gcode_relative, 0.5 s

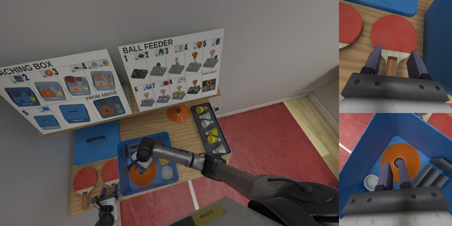R 267 140 1000, -38 50 -78, 79 61 0, 15. L 230 362 874, 84 -7 -53, -8 -100 0, 56. Base. Head -21 67. Camera 215 -20 1743, 37 -14 -92, -35 -94 0

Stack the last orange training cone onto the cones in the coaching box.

T1 G91 G1 X60.7 Y-107.5 Z47.9 A-8.0 B-2.9 C-21.8 S15.4
